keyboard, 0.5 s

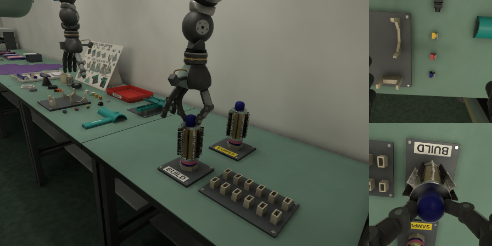R 30 237 623, -1 100 -1, -84 0 55, 24, tips 0 -22 144, 23 79 145, 0 20 146, -23 79 145. L -489 221 1118, 0 100 0, 71 0 -70, 126, tips 0 76 145, 23 -74 147, 0 -74 147, -23 -74 147. Base. Camera 404, 2 38 93, 100 -4 0

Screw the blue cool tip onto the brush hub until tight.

R> e21 x15
